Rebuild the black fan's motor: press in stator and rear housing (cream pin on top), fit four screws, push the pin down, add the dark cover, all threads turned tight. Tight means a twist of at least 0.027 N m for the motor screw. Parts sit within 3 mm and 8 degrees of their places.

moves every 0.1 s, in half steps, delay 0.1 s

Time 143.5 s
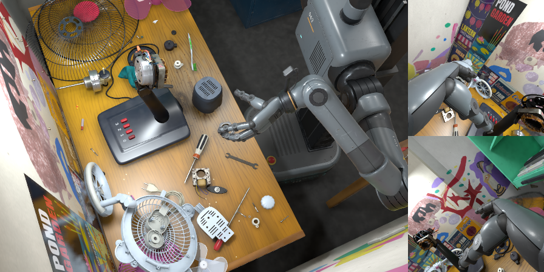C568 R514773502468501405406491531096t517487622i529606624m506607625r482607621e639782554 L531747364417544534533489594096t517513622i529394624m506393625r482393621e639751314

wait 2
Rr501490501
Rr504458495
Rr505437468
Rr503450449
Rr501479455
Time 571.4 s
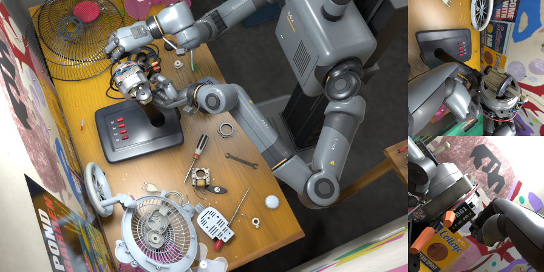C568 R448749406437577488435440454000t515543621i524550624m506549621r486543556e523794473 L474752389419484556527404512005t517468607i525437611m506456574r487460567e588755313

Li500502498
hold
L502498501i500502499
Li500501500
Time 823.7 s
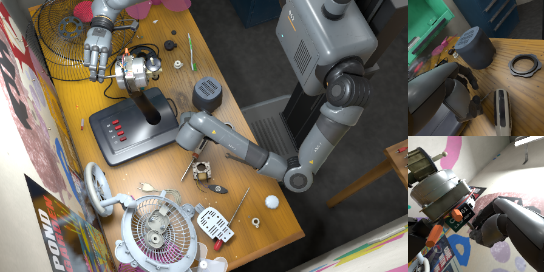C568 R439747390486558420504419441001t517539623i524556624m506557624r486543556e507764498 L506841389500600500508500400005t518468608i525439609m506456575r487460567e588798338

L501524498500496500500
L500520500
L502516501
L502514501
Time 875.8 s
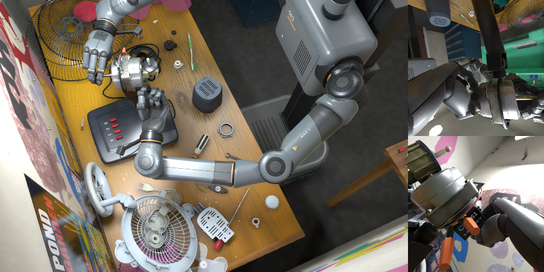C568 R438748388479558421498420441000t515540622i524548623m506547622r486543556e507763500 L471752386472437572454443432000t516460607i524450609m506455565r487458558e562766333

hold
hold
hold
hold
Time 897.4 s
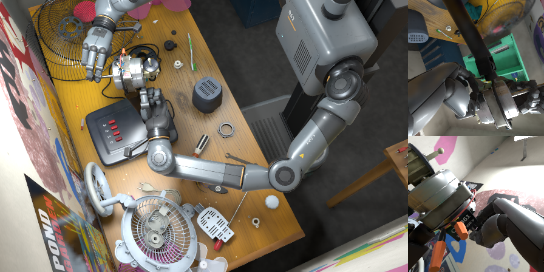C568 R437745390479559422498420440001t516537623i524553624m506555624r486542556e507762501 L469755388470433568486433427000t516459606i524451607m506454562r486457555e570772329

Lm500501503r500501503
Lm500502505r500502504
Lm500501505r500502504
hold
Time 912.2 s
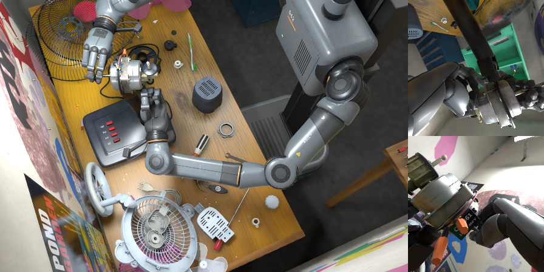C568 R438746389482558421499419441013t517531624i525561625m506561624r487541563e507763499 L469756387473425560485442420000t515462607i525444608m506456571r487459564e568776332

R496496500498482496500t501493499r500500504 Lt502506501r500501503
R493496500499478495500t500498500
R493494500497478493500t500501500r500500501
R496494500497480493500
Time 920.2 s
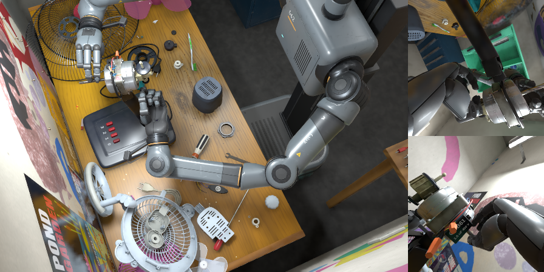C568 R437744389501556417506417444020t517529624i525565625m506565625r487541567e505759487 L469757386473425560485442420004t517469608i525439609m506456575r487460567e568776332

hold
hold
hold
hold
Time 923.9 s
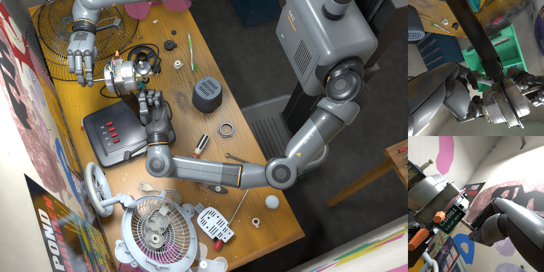C568 R432747388503561421497421439004t517536624i524555625m506556625r487541567e504754482 L469757386473425560485442420004t517469608i525439609m506456575r487460567e568776332

Rt504533485i499484493m500487492r500500497
Rt506541477i498479489m500483489r500500497
Rt506538479i498481490m500485491r500500497
Rt506533481r500500497
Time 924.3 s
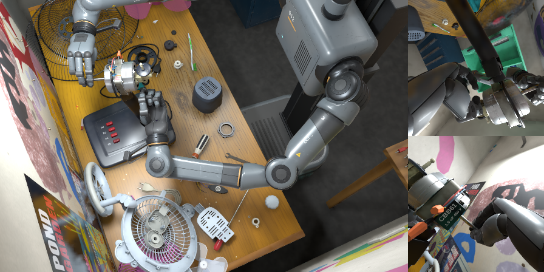C568 R432749387504561421497421438000t516543622i524550623m506550621r487541564e504755482 L469758386473425560485442420004t517469608i525439609m506456575r487460567e568776332

Rt507534481r500500497
Rr500500497
Rt507534480
Rm500489494r500501497
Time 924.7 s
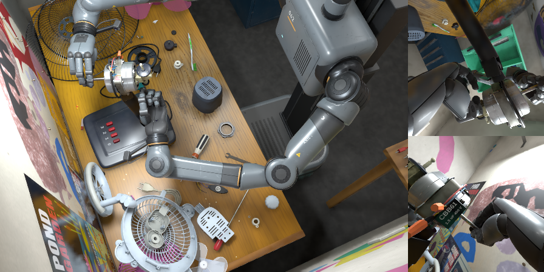C568 R432749387504561421497421439000t516543622i524550623m506549621r487541560e504755482 L469757386473425560485442420004t517469608i525439609m506456575r487460567e568776332

hold
hold
Rr500501499
hold
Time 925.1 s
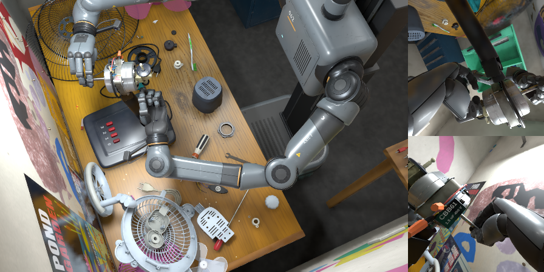C568 R432749387504561421497421439000t516543622i524550623m506549621r487542557e504755482 L469757386473425560485442420004t517469608i525439609m506456575r487460567e568776332

Ri499482491r500501499
Rt507534480
hold
hold
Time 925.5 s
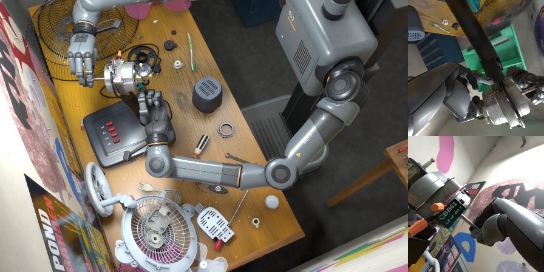C568 R432749387504561421497421439000t516543622i524550624m506549621r486543556e504755482 L469757386473425560485442420004t517469608i525439609m506456575r487460567e568776332

hold
hold
hold
hold
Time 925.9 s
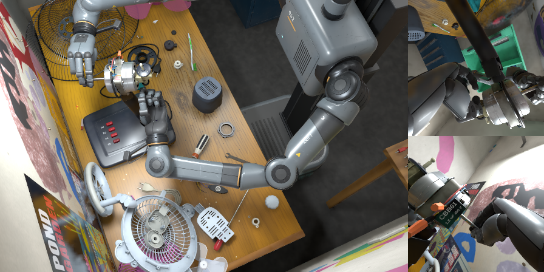C568 R432749387504561421497421439000t516543622i524550624m506549621r486543556e504755482 L469757386473425560485442420004t517469608i525439609m506456575r487460567e568776332

hold
hold
hold
hold
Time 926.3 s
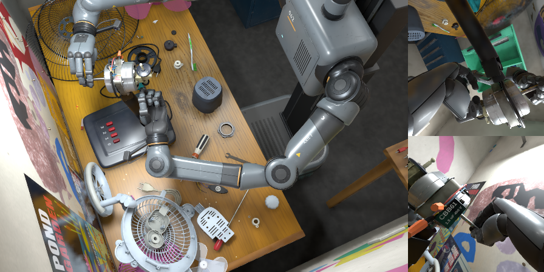C568 R432749387504561421497421439000t516543622i524550624m506549621r486543556e504755482 L469757386473425560485442420004t517469608i525439609m506456575r487460567e568776332

hold
hold
hold
hold
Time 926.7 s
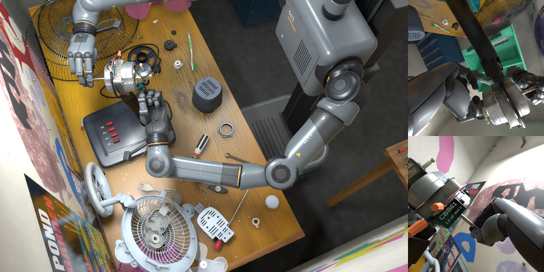C568 R432749387504561421497421439000t516543622i524550624m506549621r486543556e504755482 L469757386473425560485442420004t517469608i525439609m506456575r487460567e568776332

hold
hold
hold
hold
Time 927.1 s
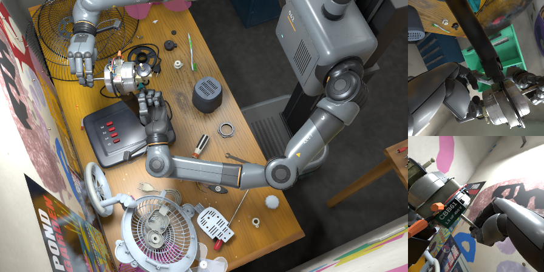C568 R432749387504561421497421439000t516543622i524550624m506549621r486543556e504755482 L469757386473425560485442420004t517469608i525439609m506456575r487460567e568776332

hold
hold
hold
hold
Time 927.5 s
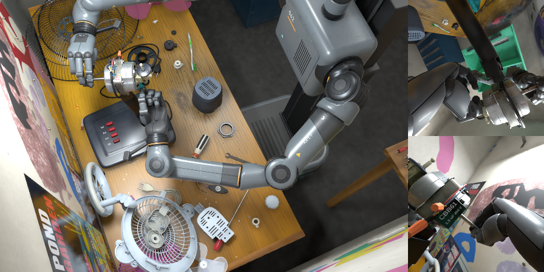C568 R432749387504561421497421439000t516543622i524550624m506549621r486543556e504755482 L469757386473425560485442420004t517469608i525439609m506456575r487460567e568776332

hold
hold
hold
hold
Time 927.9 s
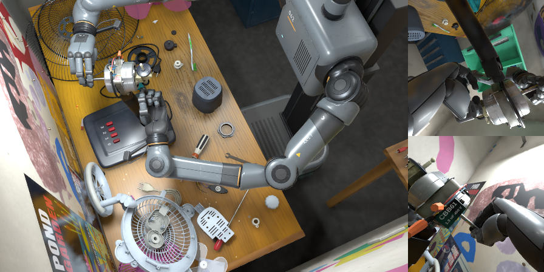C568 R432749387504561421497421439000t516543622i524550624m506549621r486543556e504755482 L469757386473425560485442420004t517469608i525439609m506456575r487460567e568776332

hold
hold
hold
hold
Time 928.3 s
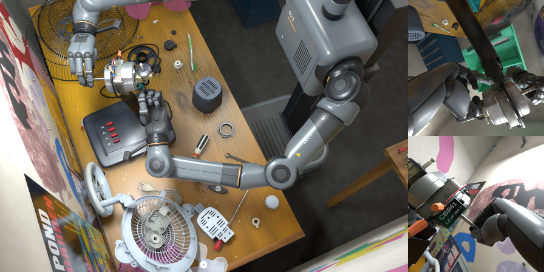C568 R432749387504561421497421439000t516543622i524550624m506549621r486543556e504755482 L469757386473425560485442420004t517469608i525439609m506456575r487460567e568776332

hold
hold
hold
hold
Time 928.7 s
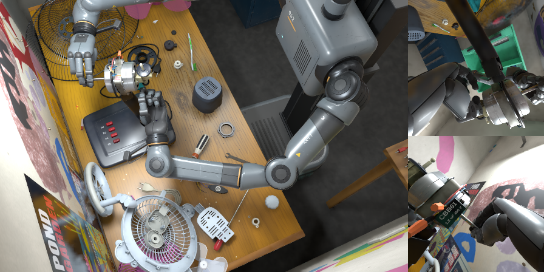C568 R432749387504561421497421439000t516543622i524550624m506549621r486543556e504755482 L469757386473425560485442420004t517469608i525439609m506456575r487460567e568776332

hold
hold
hold
hold
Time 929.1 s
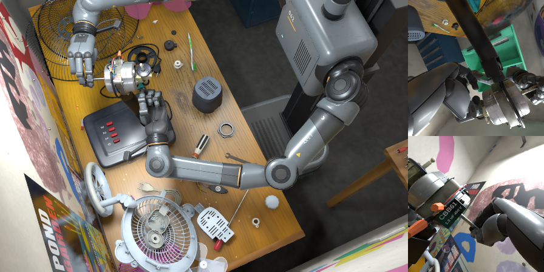C568 R432749387504561421497421439000t516543622i524550624m506549621r486543556e504755482 L469757386473425560485442420004t517469608i525439609m506456575r487460567e568776332

hold
hold
hold
hold
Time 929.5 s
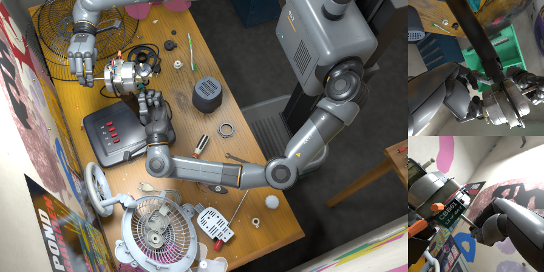C568 R432749387504561421497421439000t516543622i524550624m506549621r486543556e504755482 L469757386473425560485442420004t517469608i525439609m506456575r487460567e568776332

hold
hold
hold
hold
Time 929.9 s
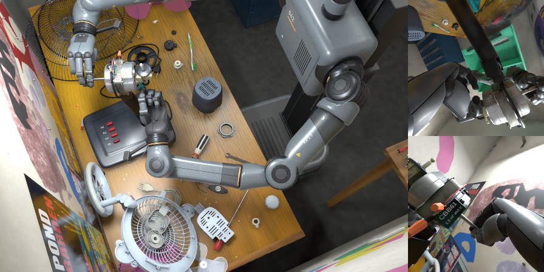C568 R432749387504561421497421439000t516543622i524550624m506549621r486543556e504755482 L469757386473425560485442420004t517469608i525439609m506456575r487460567e568776332

R502490501t504524489i499488495m500493496 L510506492493494503500
R500492500t501506498i500497499m500498499 L514514485487484506500
R500496500500500500500t500499500i500501500m500501500 L514512485477470512500
R501500498503500499500t500499500i500501500 L511506490469458516500
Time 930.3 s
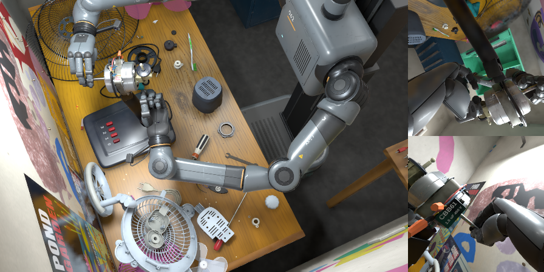C568 R432749387504561421497421439000t516541623i524551624m506549622r486543556e504755481 L470760384470428563493436423004t517469608i525439609m506456575r487460567e575777328

R502500501510504503500t500499500i500502500m500502500 L509502494463452519500
R503496502516508508500t500496500i501506500m500505501r500499502 L508500495457452521500
R505494503523510509500t500489500i501512500m500513502r500499505 L509500494457454521500
R506494501525512508500t501488500i501512500m500514502r500499505e496478530 L509500494457456521500
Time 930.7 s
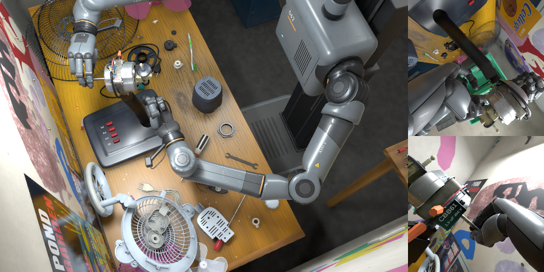C568 R432749388499568426497426432000t516538623i524556624m506554622r487542557e504754485 L472761383457442569527419448004t517469608i525439609m506456575r487459567e588774319

R504494500525508508500t501491501i501509501r500499505 L506500494456458522500
R503494499527504509500m500505501r500499505 L503500495456458522500
R501496498529502510500r500499505 L501502494456458522500
R502496497530502509500t500499500 L500502496456460522500
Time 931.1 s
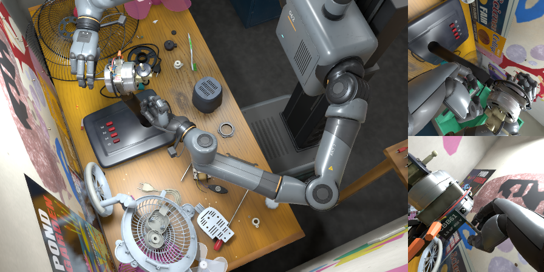C568 R432748388491581442497441419023t517527623i525567625m506566624r487541564e503747486 L472761382444456570552415489004t517469608i525439609m506456575r487459567e595766314

R502496497528502508500 L502498497455460524500e491386480
R502496497527502509500 L502496497454460526500
R501496498529500510500 L500498493455460524500
R502496497529500510500 L498500492455460524500
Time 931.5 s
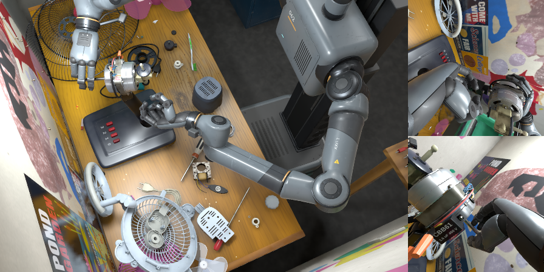C568 R432748388485590460499459409024t517526623i525567625m506567624r487540567e503739482 L472761381432467565565431533004t517469608i525439609m506456575r487459567e591744312

R501496494529500510500 L496502495455458524500
R501496494527498509500 L496500500456458527500
L495498501456460527500
R500498500505500503500 L493498503456460527500
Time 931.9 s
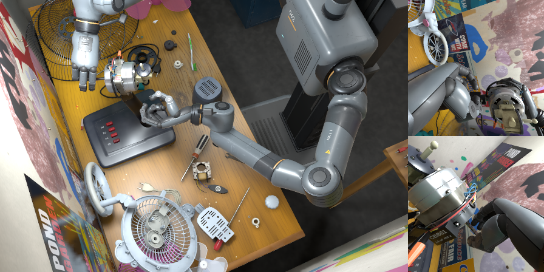C568 R432747388479595478502478402024t517526623i525567625m506567624r487540567e504733476 L471761379420472553560461570004t517469608i525439609m506456575r487459567e581743315

L490498505457458525500
L489498507457458525500
L487496506457458525500
L487496506459458524500e440524545
